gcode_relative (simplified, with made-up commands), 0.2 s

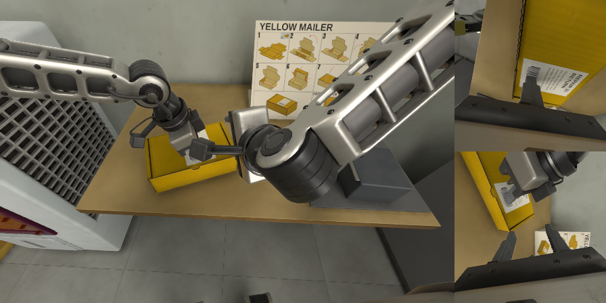R 384 -50 171, 79 18 -59, 57 12 81, 60. L 424 28 82, 7 -30 -95, 97 22 0, 0. Base. Head -6 50. Camera 116 -8 443, 64 -7 -77, -11 -99 0

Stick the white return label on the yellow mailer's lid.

T2 G91 G1 X0.1 Y0.4 Z-3.2
